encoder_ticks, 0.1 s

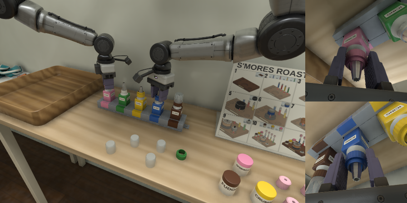R joints 16 24 -85 99 19 -77 -72, 202 -54 114, 0 0 -100, 46 89 0, 33. L joints 3 39 -65 105 19 -71 17, 212 186 112, 0 0 -100, -73 -68 0, 33. Torso joints 728. Base. Camera -349 -199 422, 82 25 -51, 33 -94 6
2234,2324,1084,3180,2266,1166,1226,33,2082,2493,1304,3248,2263,1241,2239,33,728,0,0,2048

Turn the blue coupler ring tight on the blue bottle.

2153,2312,1189,3180,2218,1144,1470,30,2170,2517,1186,3249,2291,1266,1986,30,727,0,0,2048
